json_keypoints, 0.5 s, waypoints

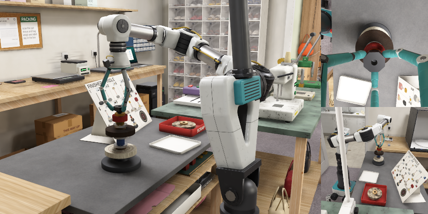R 465 51 226, 0 0 -100, 97 -25 0, 37, tips 0 -25 198, 21 12 199, -22 13 199. Base. Camera -404 931 519, 60 -77 -23, -79 -61 0
{"arm": {"points": [465.6, 51.4, 345.5, 437.9, 58.5, 225.5, 493.0, 44.5, 225.5], "thumb": [0.0, -25.0, 198.4], "index": [21.3, 11.6, 198.7], "middle": [-21.6, 13.2, 198.9]}, "base": [0.0, 0.0, 0.000]}

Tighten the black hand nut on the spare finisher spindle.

{"arm": {"points": [464.8, 50.8, 346.2, 461.6, 71.6, 226.2, 467.9, 30.2, 226.2], "thumb": [0.0, -10.4, 194.0], "index": [1.3, 2.5, 192.5], "middle": [-3.2, 0.2, 192.2]}, "base": [0.0, -0.1, 0.000]}
